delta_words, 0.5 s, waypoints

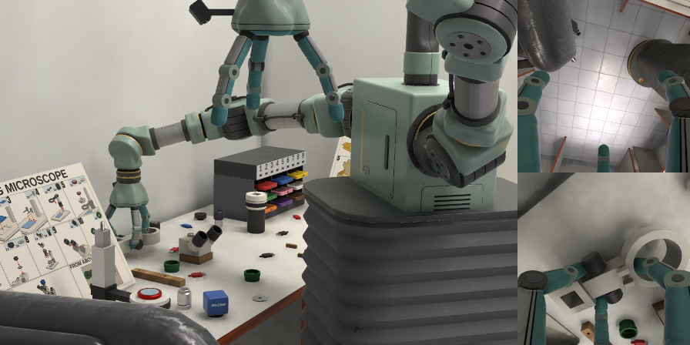R -311 593 1964, 0 100 1, 100 0 -3, 57, tips 0 -33 145, 39 23 146, -28 11 144. L 15 132 998, 1 100 0, -25 0 97, 142, tips 0 82 147, 71 -41 147, -71 -41 147. Base. Camera 638, 0 21 98, 100 -2 0

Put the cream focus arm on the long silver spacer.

R right 41 up 88 near 65 tipnear 1 cw 17 tipleft 2 close 15t500514496i472483491m519496493 L right 1 tipaway 0 B500500500
